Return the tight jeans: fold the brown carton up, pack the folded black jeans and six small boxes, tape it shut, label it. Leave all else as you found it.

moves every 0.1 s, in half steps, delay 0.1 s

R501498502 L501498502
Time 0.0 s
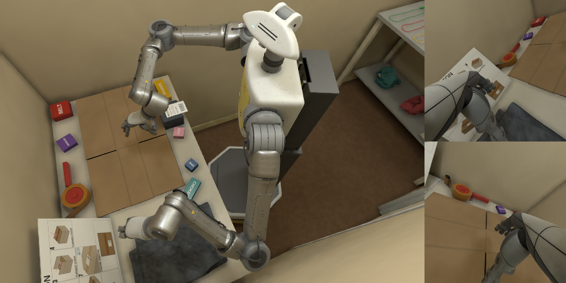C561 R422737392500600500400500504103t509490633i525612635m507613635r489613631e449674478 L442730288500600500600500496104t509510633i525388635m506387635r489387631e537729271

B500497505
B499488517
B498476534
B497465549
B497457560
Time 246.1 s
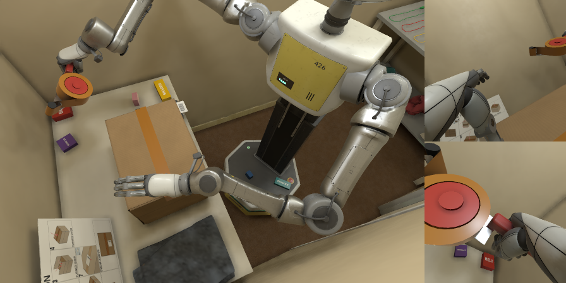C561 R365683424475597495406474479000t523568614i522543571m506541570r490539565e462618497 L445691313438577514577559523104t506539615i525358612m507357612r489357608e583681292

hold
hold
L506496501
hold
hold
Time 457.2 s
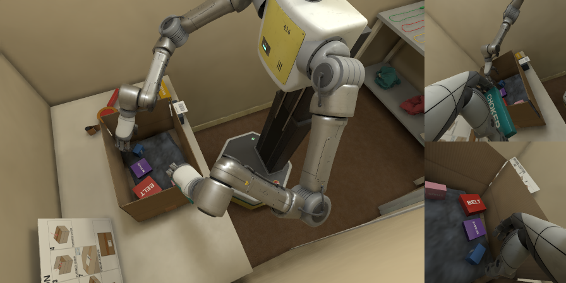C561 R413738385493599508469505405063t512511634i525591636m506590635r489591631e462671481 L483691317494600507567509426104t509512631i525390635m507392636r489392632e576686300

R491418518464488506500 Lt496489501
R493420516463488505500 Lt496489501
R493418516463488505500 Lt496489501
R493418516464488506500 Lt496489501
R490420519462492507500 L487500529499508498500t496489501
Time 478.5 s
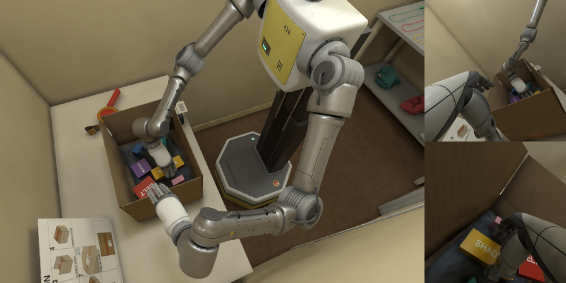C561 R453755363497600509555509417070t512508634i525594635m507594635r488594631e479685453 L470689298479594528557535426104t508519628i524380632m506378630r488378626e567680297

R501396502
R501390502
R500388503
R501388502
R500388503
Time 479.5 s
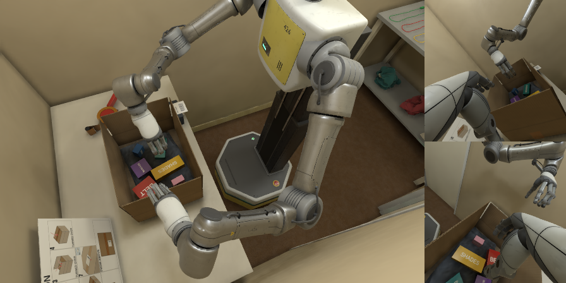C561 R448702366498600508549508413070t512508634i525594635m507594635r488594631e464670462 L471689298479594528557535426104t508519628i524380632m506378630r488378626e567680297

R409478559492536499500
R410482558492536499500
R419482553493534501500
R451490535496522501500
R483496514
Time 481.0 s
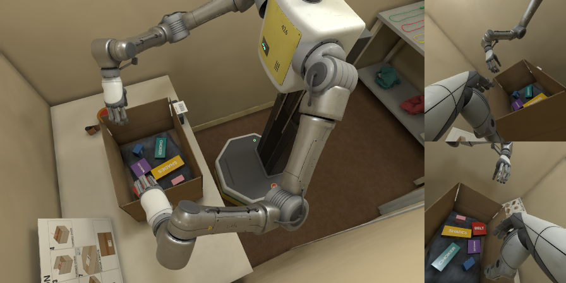C561 R416695393500600500506500400070t512508634i525594635m507594635r488594631e464668484 L457689306482594530550535421104t508519628i524380632m506378630r488378626e552680295

B514515440
B511512451
B507508466
B503504483
hold
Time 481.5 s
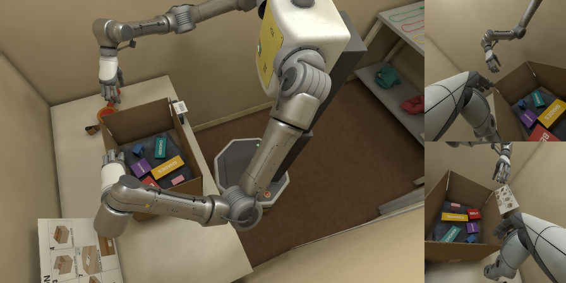C561 R407696418500600500486500401070t512508634i525594635m507594635r488594631e472669499 L430689325488594532534534412104t508519628i524380632m506378630r488378626e523680296

hold
hold
hold
hold
Rt501508502i500509499m500503501r500501500
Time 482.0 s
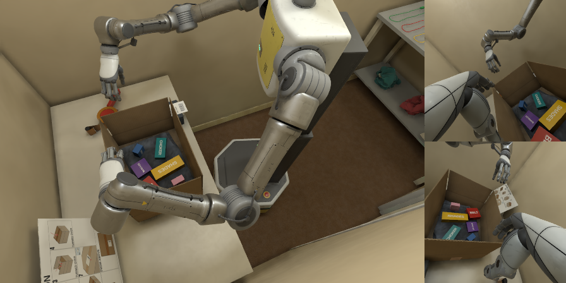C561 R407695419500600500486500401070t512508634i525594635m507594635r488594631e472668499 L429689326488594532533535412104t508519628i524380632m506378630r488378626e521680296

Rt505533501i501525495m500515501r500510500
Rt511561493i502543483m499540496r498527497
Rt516580472i503547474m498559481r495549484
Rt514566466i502529481m498549479r494545480
Rt509539473i501513490m499529480r495526484
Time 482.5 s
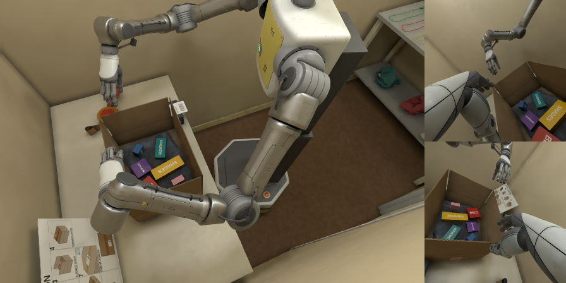C561 R407695419500600500486500401054t521565629i527637620m506635632r486624628e472669499 L429689326488594532533535412104t508519628i524380632m506378630r488378626e522680296

Rt503514487i501507492m500511489r497511491
Rt501505495m500505494r498507492
R503498507 L507500502t500499501i501497498m500501501
R504500540504490499500r500503496 L523524494509498505500t500503499i501493495m500497498r500497498
R505504579510480500500 L544550485522494511500t499507498i500493494m500494495r500493495
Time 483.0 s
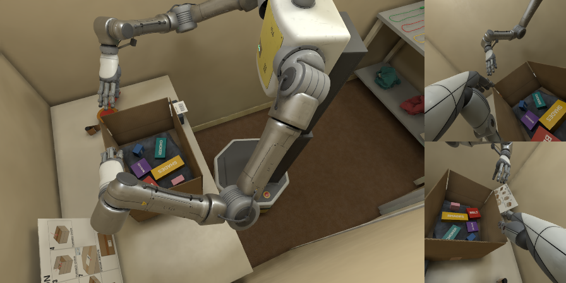C561 R407695420500600500486500401039t530604602i529654605m505665610r481655607e472669499 L430689326488594532533535412104t508519628i525380632m506378630r488378626e522680296

R501510597513478500500 L556566480527492511500t499511496i500493494m500490493r500491493
R499522597513476500500 L558570479530492512500t499510493i500489489m500489491r500489491
R488546577513478500500 L556570480530492512500t499510492i500487488m500489491r500489491
R474570554513484500500 L553568480527492511500t499508492i500486487m500489490r500489490
R468586531513488500500 L534546488516496507500t500506493i500491491m500492492r500492492
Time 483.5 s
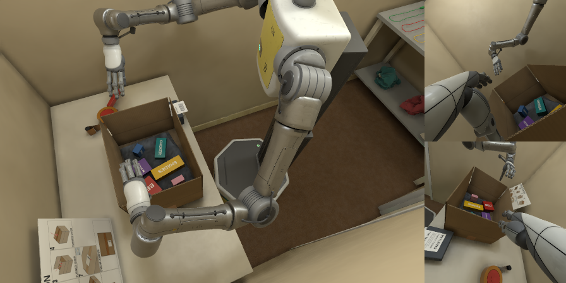C561 R406701441498599510505510401039t530605601i529655604m505665610r481656605e473665509 L442705321476582553533558426104t506533621i525367620m506365620r488365616e541694301

R467592516510492500500 Lt500504496
R468592511510492500500 L501500502
R469588510510492502500 L501496502499500498500
R482556507
R495518504
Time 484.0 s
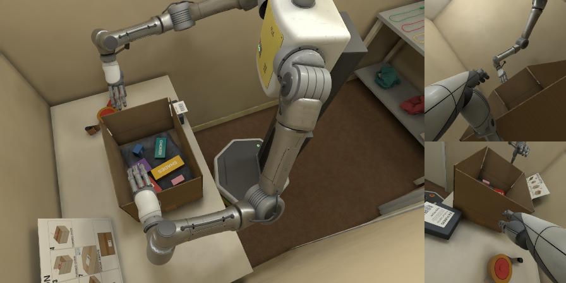C561 R397726447499598519514519403039t530605601i529655604m505665610r481656605e470665496 L446711319472577558533564431104t506539615i525358612m506357612r488357608e545698303

hold
R504498502
R504500502501500502500 L503498503
hold
R501498502
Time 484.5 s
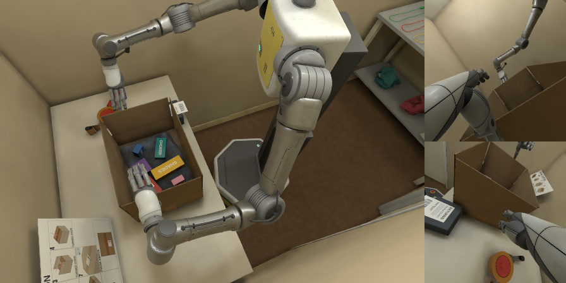C561 R396728447497598521515521403039t530605601i529655604m505665610r481656605e470666495 L446711319472577558533564431104t506539615i525358611m506357612r488357608e545697303

L500498503
hold
hold
L503498503
hold
Le498492491
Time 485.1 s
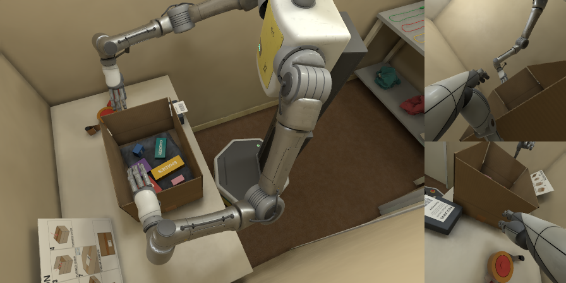C561 R396728447497598521515521403039t530605601i529655604m505665610r481656605e470666495 L446711319472577558533564431104t506539615i525358611m506357612r488357608e545697303

Le508474468
Le514458447
Le513448443
Le510446446
Le503452456
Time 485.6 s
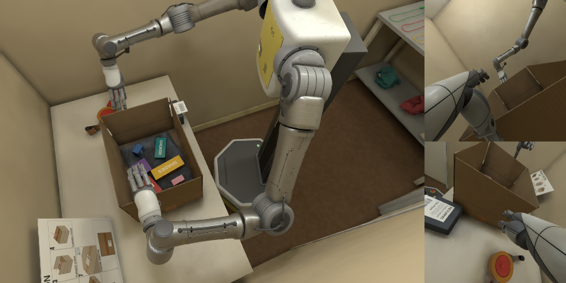C561 R396728447497598521515521403039t530605601i529655604m505665610r481656605e470666495 L446711319473577558533564431104t506539615i525358611m506357612r488357608e549690294

hold
hold
hold
R514474491500502500500 L498494510501502502500
R524452478498504501500 L491492520501504502500
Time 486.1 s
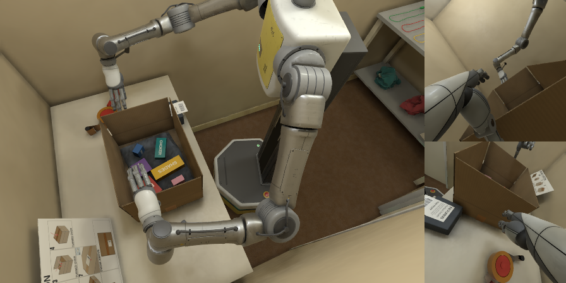C561 R396728447497598521514521403039t530605601i529655604m505665610r481656605e470666495 L446711319472577558533564431104t506539615i525358611m506357612r488357608e550684288

R528452467 L487490534
R528468459499502498500 L483490545500502500500e477502506
R528484446 L480494555
R527498442 L477502560
R527508442 L475512561497500500500
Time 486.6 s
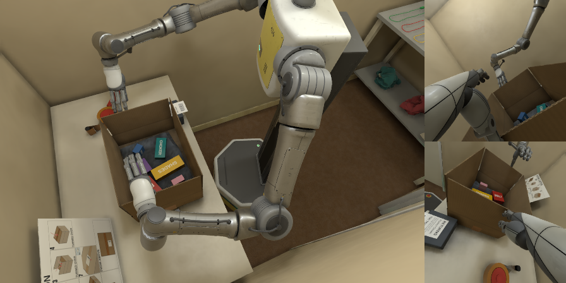C561 R403719435497598520512520403039t530605601i529655604m505665611r481656605e471667496 L441710330474576559531565430104t506539615i525358611m506357612r488357608e546685290

R527518445 L478518562493500498500
R525524451m500502498 L481528559488500494500
R523530455 L479536556484500493500
R520536461m501502498 L479542553481498492500
R518542462m501502498 L482544551478498492500
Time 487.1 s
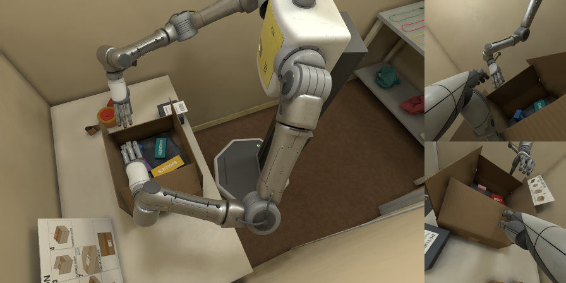C561 R408725421498598520512520403039t530605601i529655604m504665611r481656605e472671489 L435717345478584550534555424104t506539614i525358611m506357612r488357608e539687294

R516548469 L484548547477500490500
R514554473 L485552545477500490500
R510558481 L486554543477500490500
R507556489m500498503 L486556537478500492500
R505550496m500496504 L490560532478500492500
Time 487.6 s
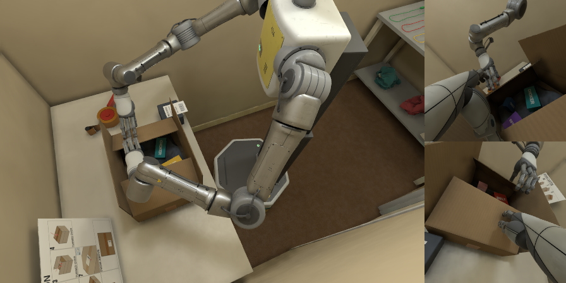C561 R411738414498598519512519403041t530605601i529655604m505670605r481656605e475676482 L430731355487595530539532414104t506540614i525358611m506357612r488357608e530687298

R504544502m499495506 L493562529477500490500
R502534506m499494507 L493562523477500490500
R500522510m499495506 L494562521480500491500
R497506518m499494507 L496560514481500492500
R493494529m499494507 L500550510482500494500
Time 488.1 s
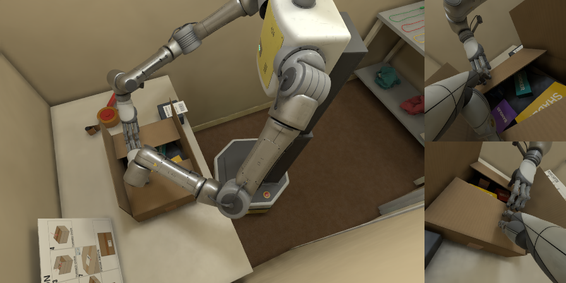C561 R412747413498598519513519403041t530605601i529655604m505670604r481656605e476678478 L428748360497600509541509409104t506540614i525358611m506357612r488357608e521689305

R486478543m499494507 L501532507489500496500
R484462549m500498503 L501518504m500501501
R482456554m500501500 L503510503497500500500
R482460548m500501499 L504508502m500501502
R488474530m500501499
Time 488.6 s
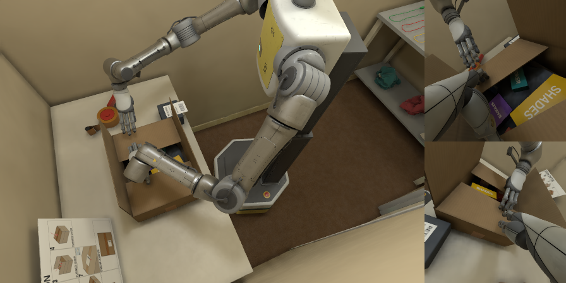C561 R407739425497598520513520403039t530605601i529655604m504665611r481656605e475676485 L428755361500600501541501409104t506540614i525358611m506357611r488357608e518690309

R497490513
hold
hold
R519506520484502500500 Lm501501502
R534516542468504498500
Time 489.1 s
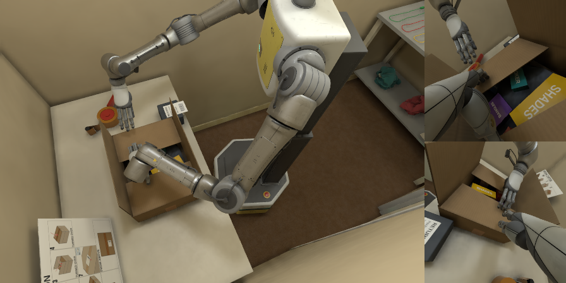C561 R406737427497598519512519403039t530605601i529655604m504666610r481656605e474674488 L428755361500600501541501409104t506540614i525358611m506357612r488357608e518690309

R540522555462506497500
R539522554462508497500 Lm500502501
R539522548462508497500
R541522547461506496500e553534552
R539524548461506496500
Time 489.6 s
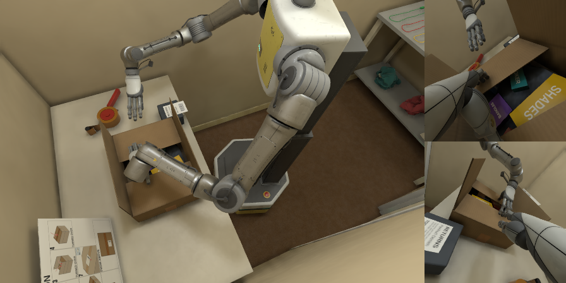C561 R416743438499599485507485401039t530605601i529655604m504666610r481656605e488687507 L428755361500600500541501409104t506540614i525358611m506357612r488357608e518690309

R540524550461506496500
R548522546462506497500 Lm501502501
R557518544462508497500
R573508539462510497500 Lt500499501
R589500533462510500500
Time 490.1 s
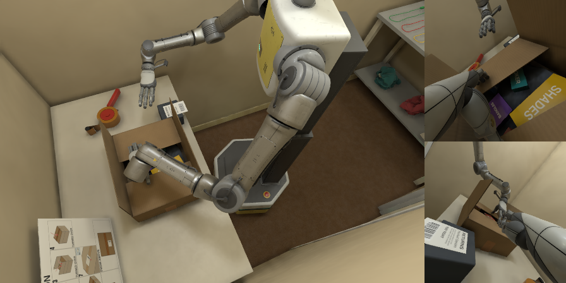C561 R429748449499588452500452412039t530605601i529655604m504666610r481656605e505696518 L428755361500600500541500409104t506540614i525358611m507357612r488357608e518690310

R602492528464510501500
R610486521467510501500
R611482510467512501500
R607478495467512501500e619526504
R589472464473510501500
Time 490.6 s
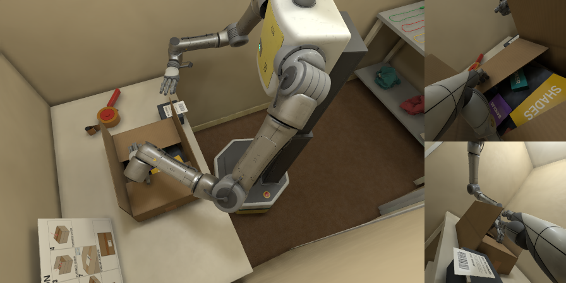C561 R456744453492569428493428431039t530605601i529655604m504666610r481656605e537707525 L428755361500600500541500409104t506540614i525358611m506357612r488357608e518690310

R570466430478506502500
R556462411483506501500
R550460406486506501500
R548462407487506503500
R548462407487506503500
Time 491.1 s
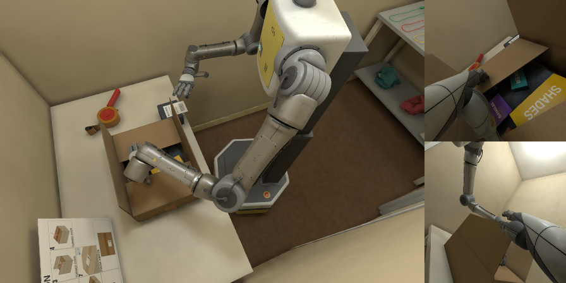C561 R472734432485556419490417445039t530605601i529655604m504666610r481656605e558713518 L428755361500600500541500409104t506539614i525358611m507357612r488357608e517690310

R544468402488504502500
R539478399491504502500e521516450
R535488397e512514449
R532494397 Lm500502502
R529496394e491510454
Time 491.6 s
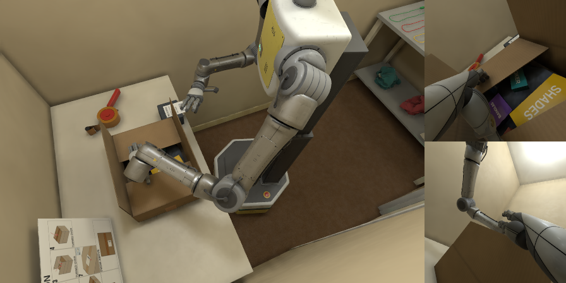C561 R482728405482550415489413451039t530605601i529655604m504666610r481656605e566717505 L428755361500600500541500409104t506539614i525358611m507357612r488357608e517690310

R527498400e479508468
R518500439e483504483
R508500481
hold
hold
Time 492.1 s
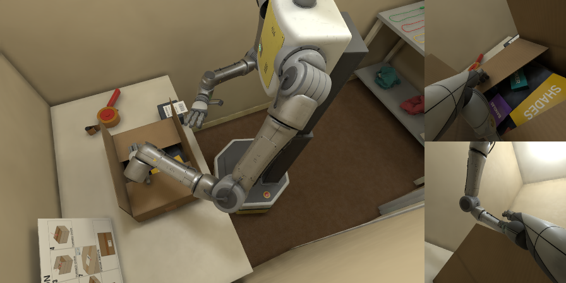C561 R487727388482550415489413451039t530605601i529655604m504666610r481656605e564719497 L428755361500600500541501409104t506539614i525358611m507357612r488357608e517690310

hold
hold
R501502502
R500504503
Lm500503501
hold
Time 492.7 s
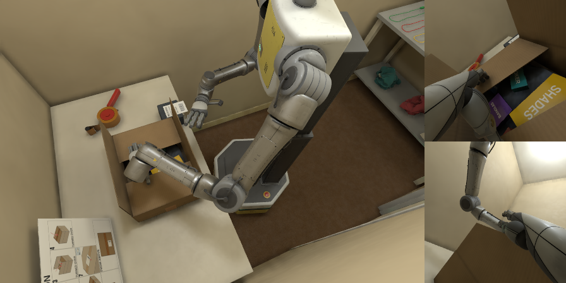C561 R487728389482550415490413451039t530605601i529655604m504666610r481656605e564719497 L428755361500600500541501409104t506539614i525358611m507357612r488357608e517690310

hold
R476506489e455500505
R450516479502500499500e423500503
R434516482515500496500e407496506
R430510487531500493500e410492506
R431506491536500494500e418490494
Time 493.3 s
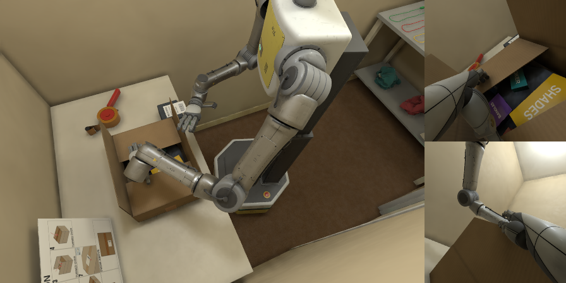C561 R477731385483554417488416448039t530605601i529655604m504666610r481656605e551718498 L428755361500600500541500409104t506539614i525358611m507358612r488357608e517690310

R435510493538502493500e428492478
R437518492538502493500e424488479
R438526491538502493500e420482478
R442534493538500493500e417476480 Lm500501502
R447540494539500491500t499497504e420474478
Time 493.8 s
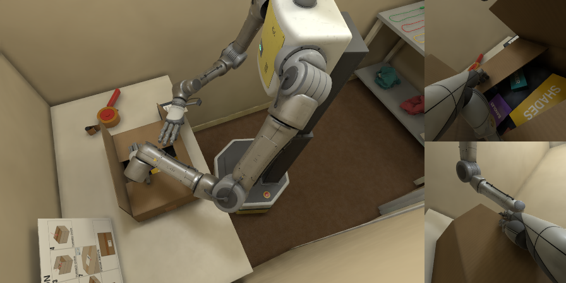C561 R460736383487579440484439423035t531608597i529655604m504666610r481656605e530715495 L428755361500600500541500409104t506539614i525358611m506358612r488357608e517690310

R453548497541502493500t499496505i500499502e421472479
R465548498536502494500t498492509i502499502e433474477 Lm500501501
R488524502517500496500t497491511
R511492504496500501500t498492510i504496506
R532470508478500508500t498491511i505495506
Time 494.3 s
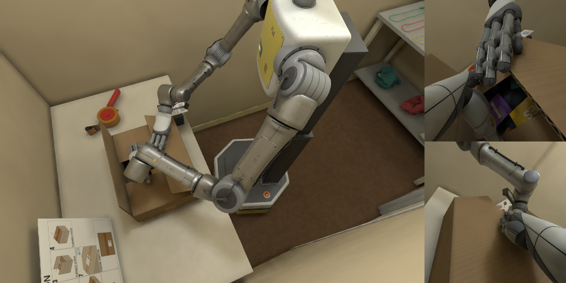C561 R449746383493593464480463409037t532609595i526659600m504666610r481656605e513709491 L428755361500600500541501409104t506539614i525358611m507358613r488357608e518690310

R543458509468500508500t498493509i503495506
R552460510465500508500t498493508i502496504 Lm499501500
R556466509462498507500i500499501
R563480511467498507500i498502498
R565494514473500504500t500501500
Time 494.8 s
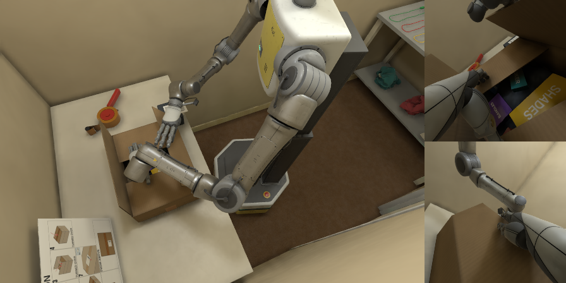C561 R460736384487579440484439423043t529600606i531652607m504666610r481656605e524712501 L428755361500600500541500409104t506539614i525358611m506358612r488357608e518690310

R559514516483500504500t501504496 Lm500500501
R551530515494498499500t501505494i499500499
R529536513507498497500t501504495
R502532509517500496500
R474524503526500494500
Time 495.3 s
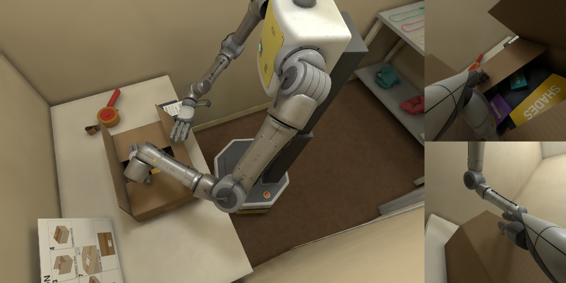C561 R473740387485572432485431429040t530604602i529654605m504666610r481656605e532712510 L428755361500600500541500409104t506539614i525358611m506357612r488357608e518690310

R455518498532500492500
R449520498538500493500e465502444
R452526498539500491500r498498503
R460532499539502491500
R468536498539502491500r497497504
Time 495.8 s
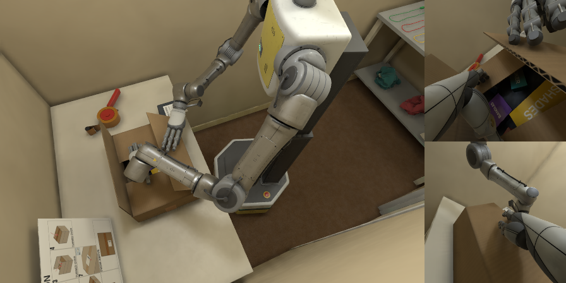C561 R462747388491589456482455413039t530604601i529655604m504666610r483658603e526713498 L428755361500600500541500409104t506539614i525358611m507357612r488357608e517690310

R476540499539500491500r496498502e446484462
R483540501538500493500m500500499e440478474
R491526502525502495500e459482484
R500508503510502497500t500499502m500498502r498498502e484492493
R503502503t500499502m499499502r499497502
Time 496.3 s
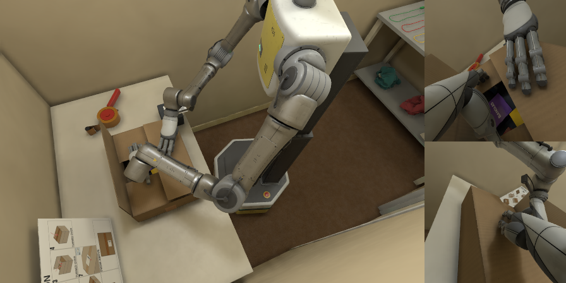C561 R456757389496599484480483404039t531606599i529655604m506667608r480657604e514709491 L428755361500600500541500409104t506539614i525358611m507357612r488357608e518690310

Rr499497503
Rt499498502m499497503 L503494500
R503510503504502499500t499498503m498498503r500497504 L503456500
R505516503509502498500t499497503m498497503r501498503 L502414499m500501500
R505514503t499497504m498497504r501498502 L500392500
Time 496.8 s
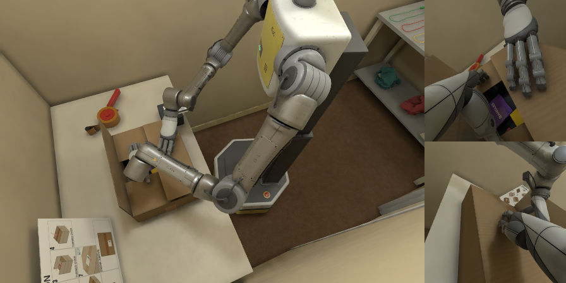C561 R456757389496599485479484403038t531606599i529655604m506667608r479656606e514709490 L428752361500600500541500409104t506539615i525358611m506357613r488357608e518689308

Rm499497503r501499500 L501388502m500500499
Rr501500500 L501388502t500501499
Rt498494507r501500500 L501388502m500499500
Rt499495506m499497503r501501500 L500386500
Rt498494508m499496504r501501499 L493390495
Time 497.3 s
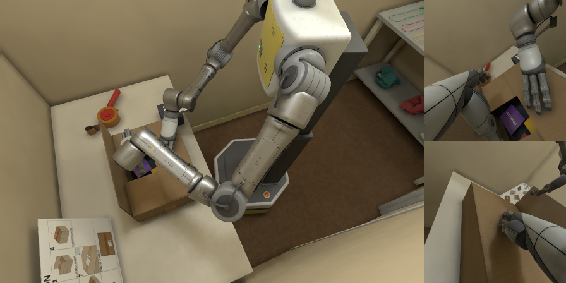C561 R456758389497599487478486403036t531608597i529655604m505667609r480655607e514709490 L428723361499600500541500409104t506539615i525358611m506358612r488357608e515680300

Rt498492509 L471414477
L446440456
Rt498493508 L428472443
Rm500496504 L421496438
L420506436
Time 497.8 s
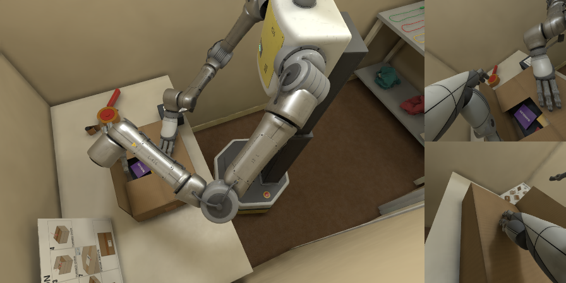C561 R457758389497599487478486403036t531607598i529655604m504666610r481656606e514709490 L418705352500600501541501409104t506539614i525358611m506357612r488357608e506668298

Rt498491510m500496505 L421512435
Rt497490511m500497504 L433534443
Rm500496505 L453558458
Rt497490512m500497504 L485574481
Rt497490511 L513574503
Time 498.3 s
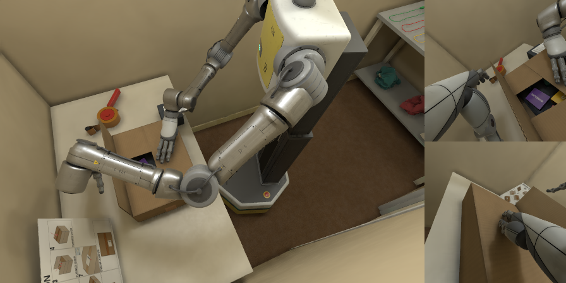C561 R456758389497599486478486403037t531606599i529655604m504665610r481656606e514709490 L399713336501600502541501409104t506539614i525358611m506357612r488357608e493663308

Rt497489512 L537548517
Rt497490511m500498502 L548518521
Rt497489511 L553502521
Rt497488512 L552504522
Rt497488513m501498502 L549508522
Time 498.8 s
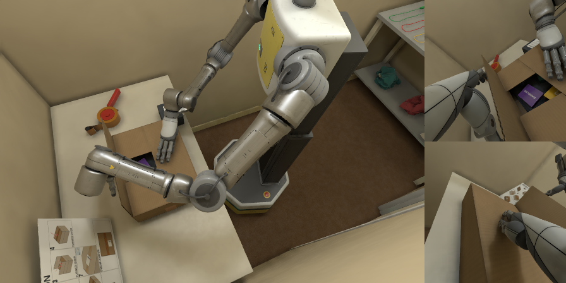C561 R457758389497599486478486403037t531606599i529655604m504665611r481656606e514709490 L407723339500600500541501409104t506539614i524358611m506357612r488357608e501671305

Rt496486515 L547512523
Rt496486515 L533510515i504500501
Rt497489512 L515504509
hold
Rt497489512m501499501 Li506502502
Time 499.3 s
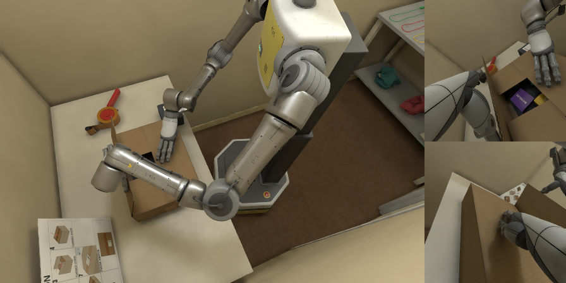C561 R457758389497599486478486403038t531605600i529655604m504665611r481656606e514709490 L416725343500600501543501409104t506539614i520357611m506357612r488357608e509675301

L507502505i507501502
L522512511
Rm501499501 L539522517i508501502
L549532522i509502502
L547538523i509503502
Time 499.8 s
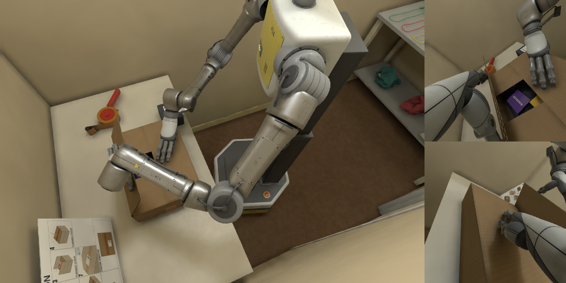C561 R457758389497599486478486403038t531605599i529655604m505665611r481656606e514709490 L421728345499600502543502410104t506539614i522356611m506357612r488357608e513677300

Rm501499501 L546548522
L545558520
L541566518i505503502
Rt497489512 L534566513496504498500
Rt497490511m501500501 L524544504485502494500
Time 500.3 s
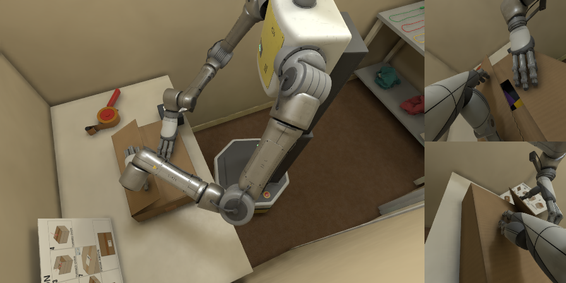C561 R457758389497599486478486403038t531605599i529655604m505665610r481656606e514709490 L431741349500600502542502409104t506539614i528357611m506357612r488357608e522684300

L518518493476500489500i502503502
Rt497490511 L521504488480488491500i501505503
Rt497490511m500497503 L531506485488474494500i500506504
Rt497491511m500495504 L539508484493466498500i498507505
Rt498492510m500496503 L540510483496462498500i498506505
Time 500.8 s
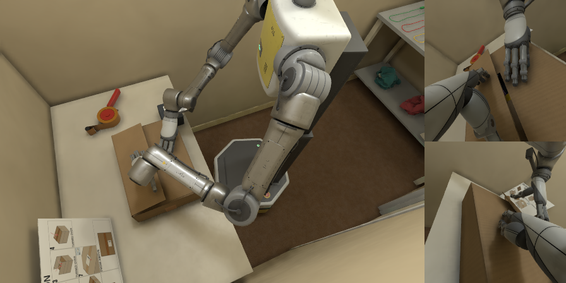C561 R457758389497599486478486403038t531605598i529655604m505666610r481656606e514709490 L438745347507599490553488416104t506539614i529356610m506357612r488357608e526686299

Rt498493508m500499500 L540512486497462497500i497507505
Rt499495506m500499501 L540512486497462497500m500501500
Rm499500501 L536514484498466501500i497506504
Rt498494508m499500501 L533520481501472504500
Rt499495507m499498502 L525532477506484511500m500501501
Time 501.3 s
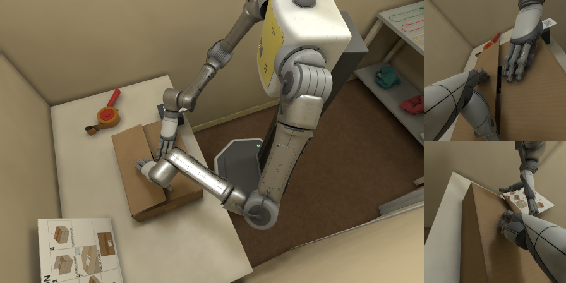C561 R457758389497599487478486403037t531607597i529655604m505667609r481656606e514709490 L447747343508600494578490438104t506539614i526358611m506357612r488357608e542692298

Rt499496506 L518538475510494515500
L510528481506498511500i499505504
Rt498493507m499497503 Lm500503502
L502506499499500498500
Rt498492508m499498503 L502506499i499504503
